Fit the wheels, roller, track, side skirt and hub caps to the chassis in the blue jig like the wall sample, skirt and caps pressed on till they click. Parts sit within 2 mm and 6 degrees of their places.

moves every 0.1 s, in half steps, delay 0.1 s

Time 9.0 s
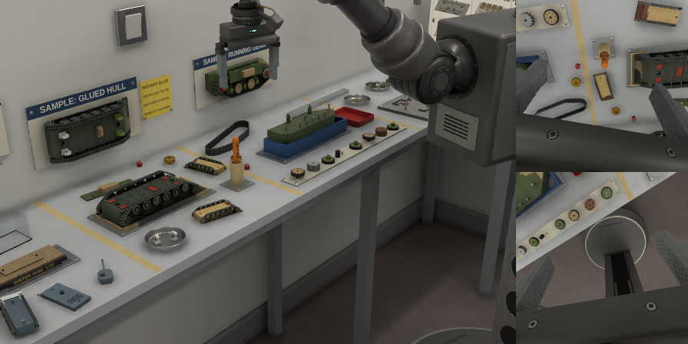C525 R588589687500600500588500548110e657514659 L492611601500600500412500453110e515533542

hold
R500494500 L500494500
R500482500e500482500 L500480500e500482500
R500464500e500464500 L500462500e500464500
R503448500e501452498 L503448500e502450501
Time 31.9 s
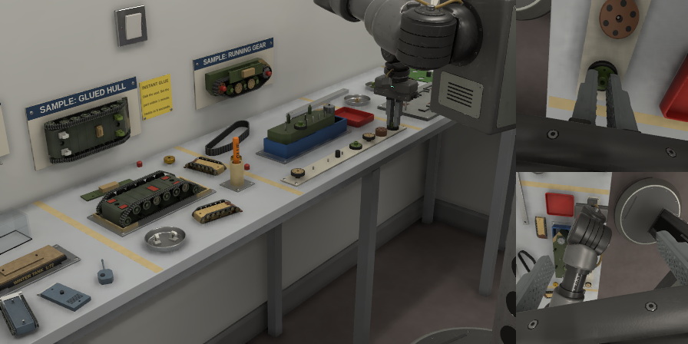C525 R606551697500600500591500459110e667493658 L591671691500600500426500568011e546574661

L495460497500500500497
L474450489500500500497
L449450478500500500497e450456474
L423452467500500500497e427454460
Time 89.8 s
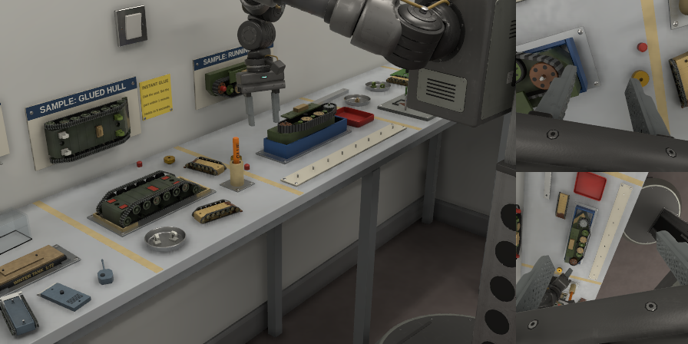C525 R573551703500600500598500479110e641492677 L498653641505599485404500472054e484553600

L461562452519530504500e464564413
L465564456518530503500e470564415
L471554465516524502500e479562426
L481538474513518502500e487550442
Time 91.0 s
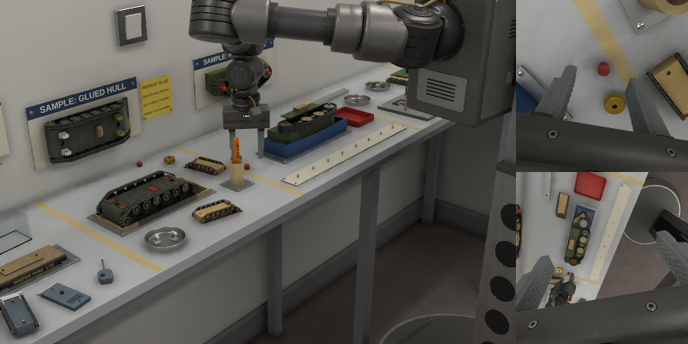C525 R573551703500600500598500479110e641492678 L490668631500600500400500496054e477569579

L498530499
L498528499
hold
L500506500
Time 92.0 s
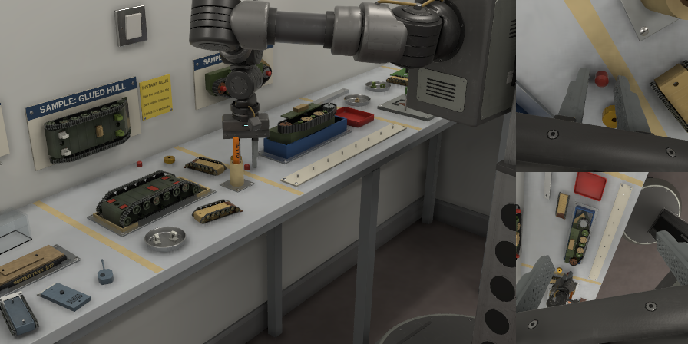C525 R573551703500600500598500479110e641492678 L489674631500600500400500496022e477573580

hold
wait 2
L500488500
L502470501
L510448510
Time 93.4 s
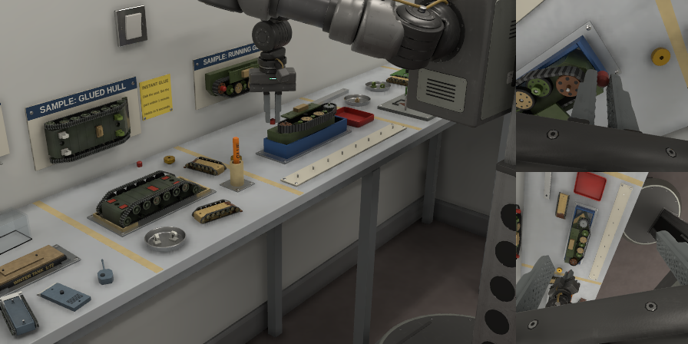C525 R573551703500600500598500479110e641492677 L507648647500600500400500496013e482557597

L529508525
L513520509
L503514502
hold
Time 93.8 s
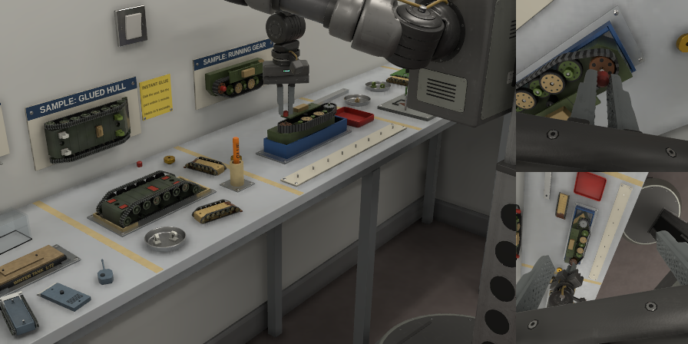C525 R573551703500600500598500479110e641492677 L514648653500600500400500496013e485556605

L500500500
hold
hold
L499504502
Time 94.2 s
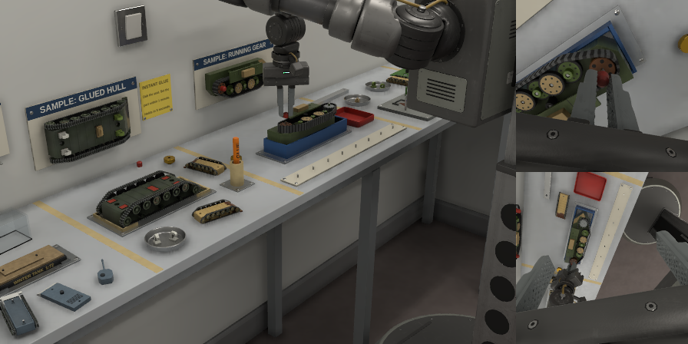C525 R573551703500600500598500479110e641492677 L514648653500600500400500496013e485556605

L499510502
L500514503e501502506
L502518501
L502516501
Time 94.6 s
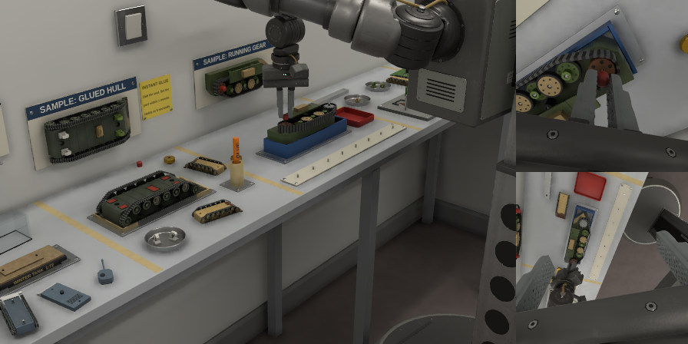C525 R573551703500600500598500479110e641492677 L514651653500600500400500496013e485557606

L500514500
L500510500
hold
L500506500
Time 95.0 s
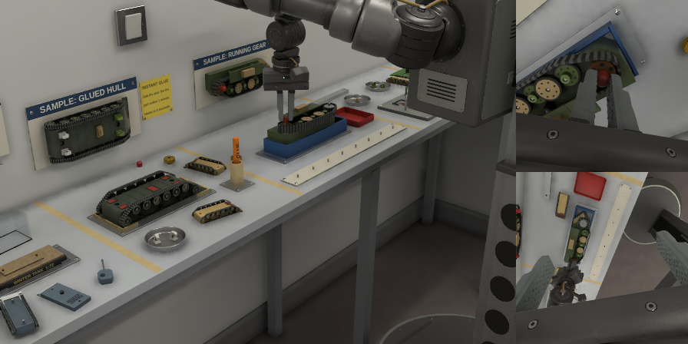C525 R573551702500600500598500479110e641492677 L514652653500600500400500496013e485558606

hold
hold
L500508500
L500516500
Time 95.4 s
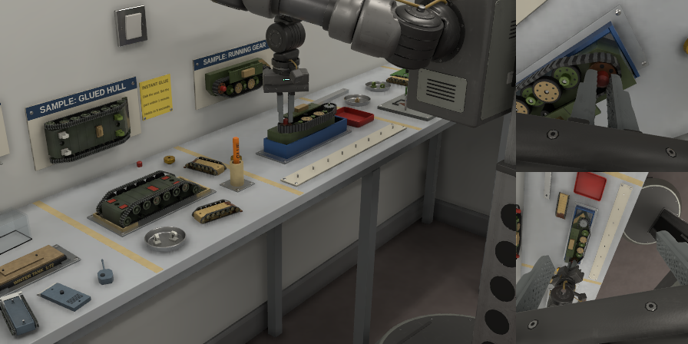C525 R573551703500600500598500479110e641492677 L514653653500600500400500496013e485559606

L500522500
L500526500
L500528500
hold
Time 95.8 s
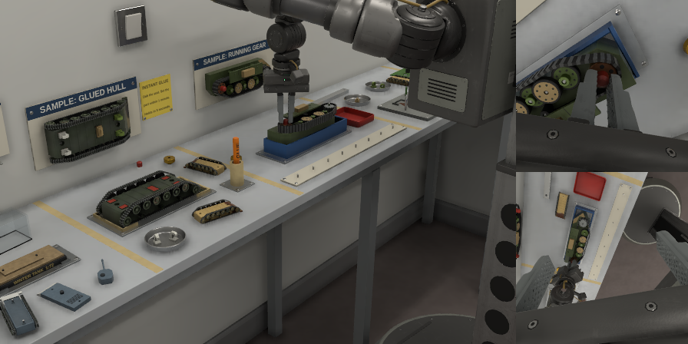C525 R573551702500600500598501479110e641492677 L514653653499600500400499496013e485559606

hold
hold
L500512500
L500502500
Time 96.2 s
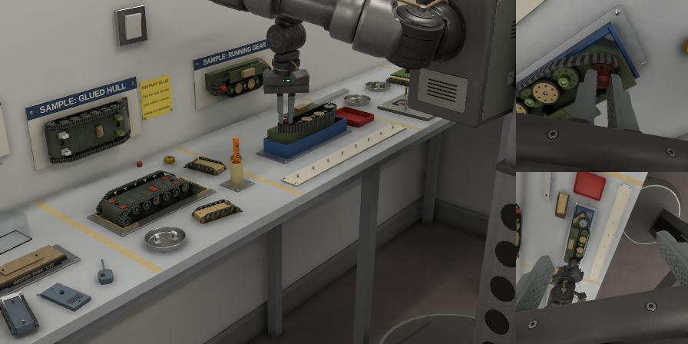C525 R573551702500600500598500480110e641492677 L514653653499600500400499496013e485559607

L500496500
L500492500
hold
hold
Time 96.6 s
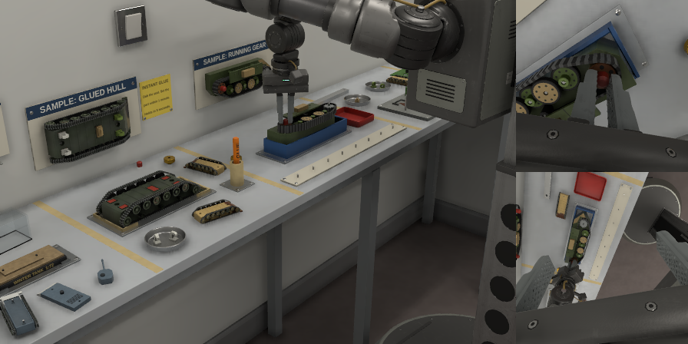C525 R573551703500600500598500479110e641493677 L514653653500600500400500496013e485559606

L502496501
hold
hold
L500502500
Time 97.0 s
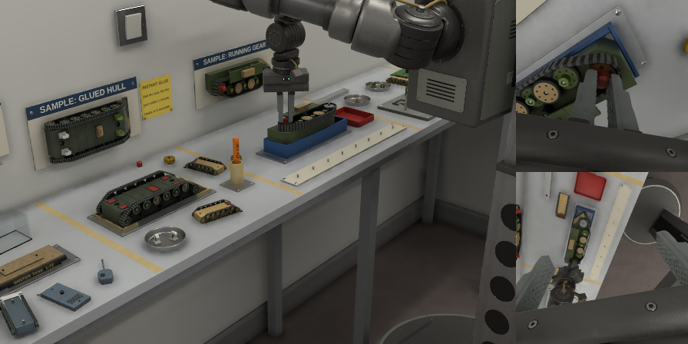C525 R573551703500600500598500479110e641492677 L514653653500600500400500496013e485559606

L500504500
L500504500
hold
hold
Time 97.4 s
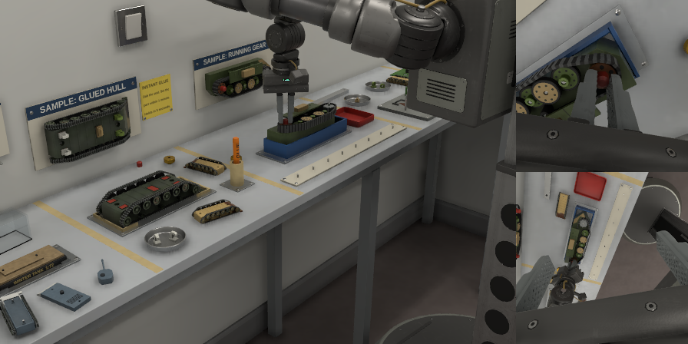C525 R573551703500600500598500479110e641492677 L514653653500600500400500496013e485559606

hold
L502500501500500500515
hold
hold
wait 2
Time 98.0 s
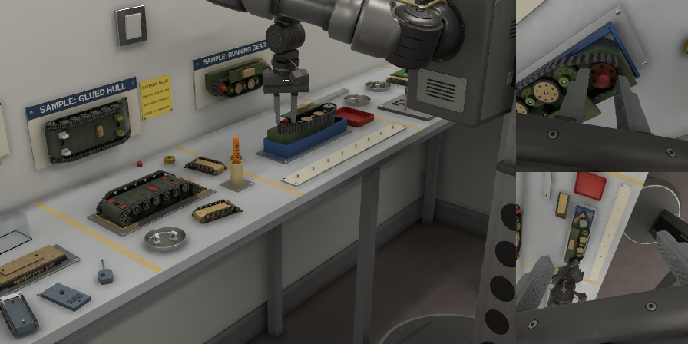C525 R573551703500600500598500479110e641492677 L514653653500600500400500496028e485559606

hold
L500490497497504500500
L498470496496512499500
L482464494492524501500
L459478488486536502500
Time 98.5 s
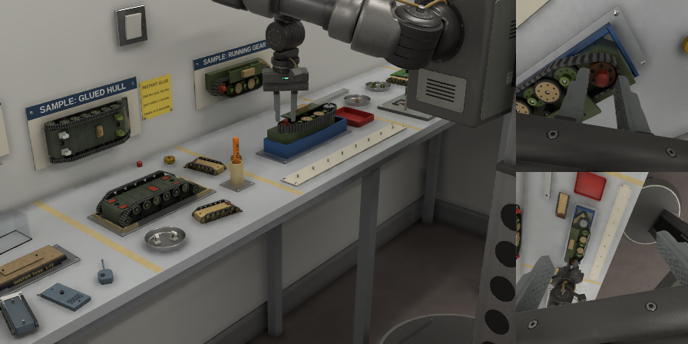C525 R573551703500600500598500479110e641492677 L514651653500600498400500499028e485558606

L438498483480548503500e514472515
L422512479477556505500e520468524
L410518478476562510500e521478532
L410520478476564513500e515494530
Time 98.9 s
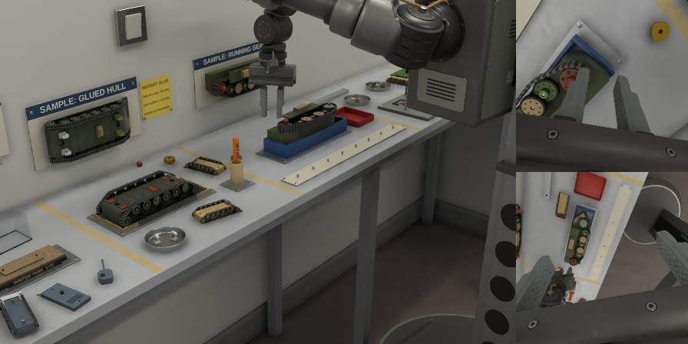C525 R573551703500600500598500479110e641492677 L501650649495599485406500535028e488551610

L409518479478564514500e511500525
L406518480478564516500e509504521
L404520480480564520500e500514510
L404518483484564523500
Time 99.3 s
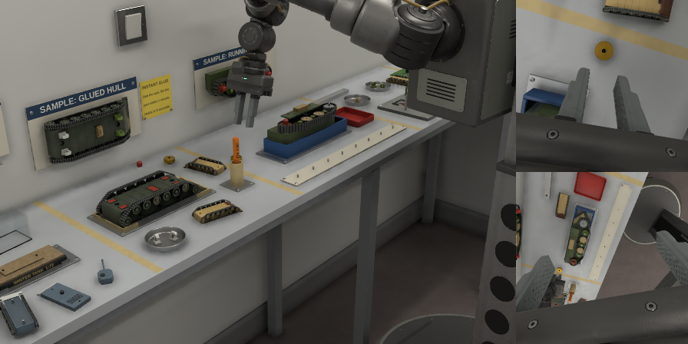C525 R573551703500600500598500479110e641492677 L485653646480595477426500567028e490552613

L406518484486564522500
L407518485488564523500
L409518486491564526500e471532455
L409518489496564527500e458552425
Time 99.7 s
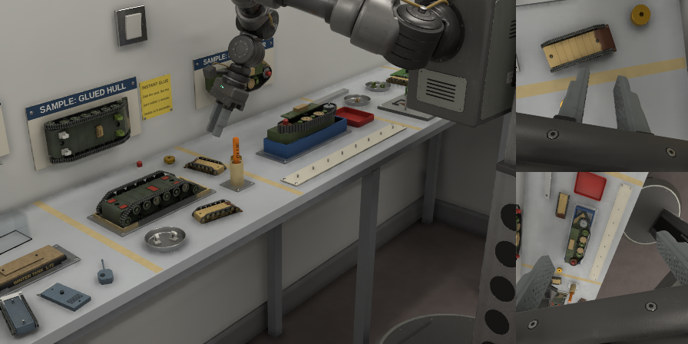C525 R573551703500600500598500479110e641492677 L464657642454587483467501594028e487556610

L408520491499566526500e450568395
L410520492500566527500e453576370
L411518493505564528500e461578349
L416514494509560526500e476572335
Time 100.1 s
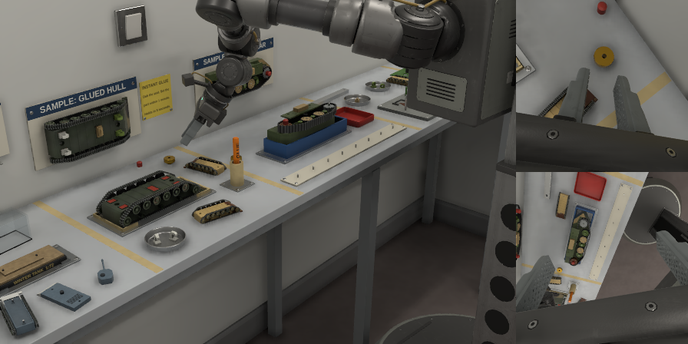C525 R573551703500600500598500479110e641492678 L448661641439579503505501600028e480566594

L419512493510558524500e494552343
L421512493513558524500e504550357
Re500498500 L426510494514558522500e512558376
L436510493515552520500e517562404
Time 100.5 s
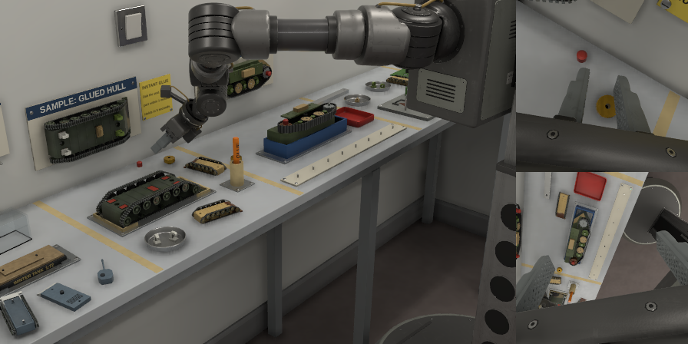C525 R573551703500600500598500480110e641493677 L432664640434568532544500590028e477577565

L449506496513542517500e515552434
L472502497509524511500
L490498500
hold
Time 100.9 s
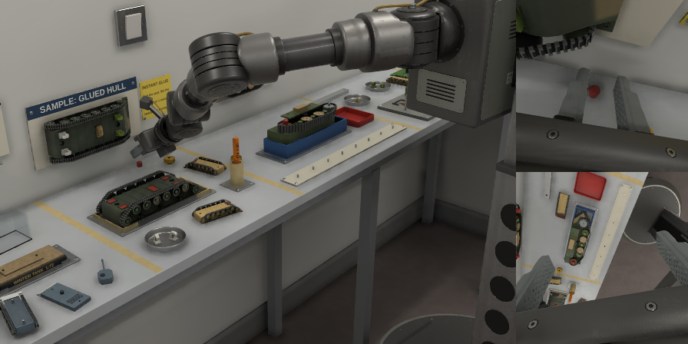C525 R573551702500600500598500479110e641493677 L422666639440558554567501574028e479587552

hold
L501502498
L500514497
L498524496501500498500
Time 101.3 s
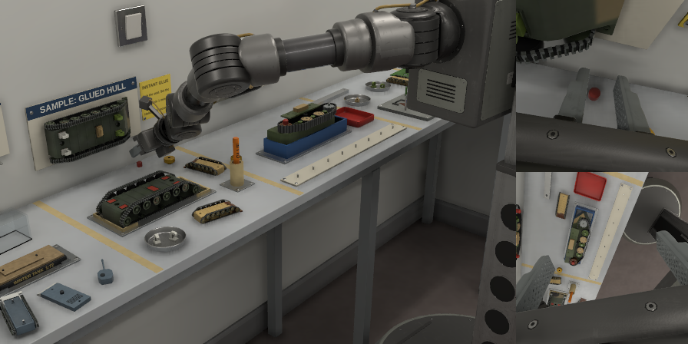C525 R573551703500600500598500479110e641493677 L421666639439557555568501574028e480587552

L500530497
L501526498
L503516500
L500506500
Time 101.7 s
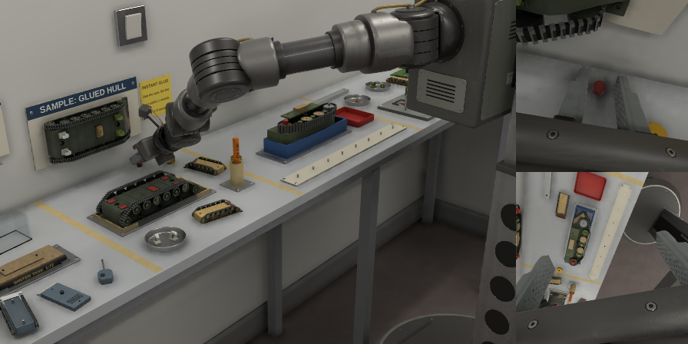C525 R573551703500600500598500479110e641493677 L421672638440558555568500574028e479590553

hold
hold
hold
L500500500500500500472
hold
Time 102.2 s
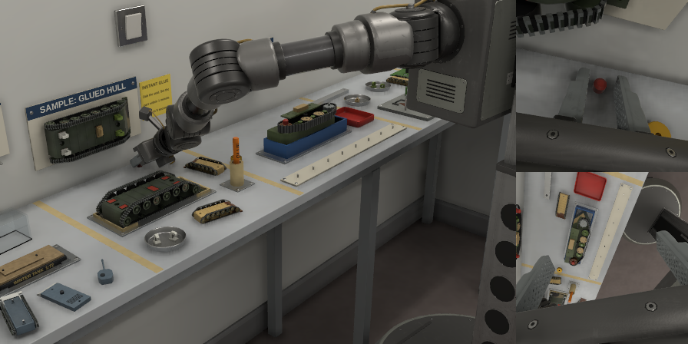C525 R573551703500600500598500479110e641493677 L421672638440557555568500574027e479591554

hold
hold
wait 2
L500488500500502500500
L502470501
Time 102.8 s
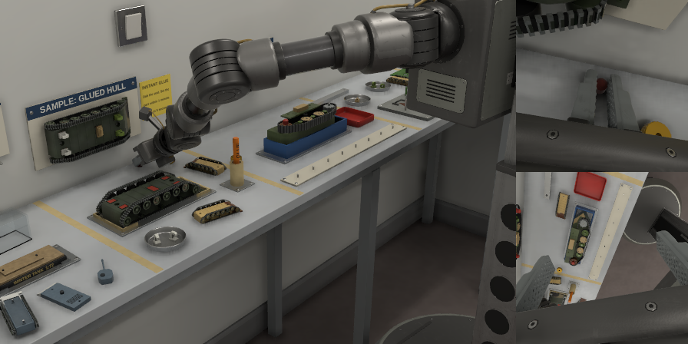C525 R573551703500600500598500479110e641493677 L421672638440557555568500574013e479591554

L514456505500506500500
L534454514500512500500
L560460526500518500500
L586470537500522500500
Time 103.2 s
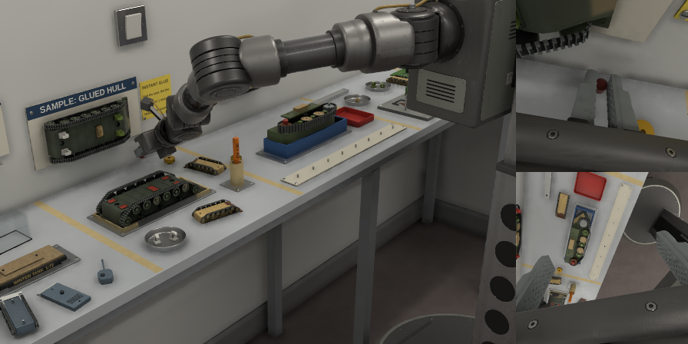C525 R573551703500600500598500479110e641493677 L425664640443557559572500570013e480587549

L602476543500524500500
L608478545500526500500
L609476546500526500500
L609476546500526500500
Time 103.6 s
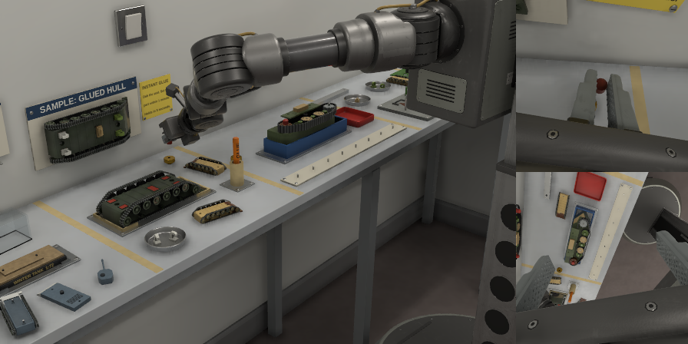C525 R573551703500600500598500479110e641493677 L445659648453557567582500557013e481586547

L611478545500526500500e496492512
L609478546501526498500e493488520
L609478546501526498500
L611478545500526500500
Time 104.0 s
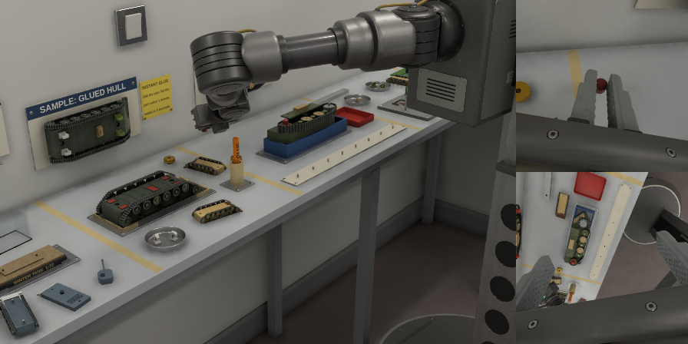C525 R573551703500600500598500479110e641492678 L464655656464557574590500544013e480584549

L611478545500526500500
L610478542500526500500
L609478544500526500500e489488553
L609478544500526500500
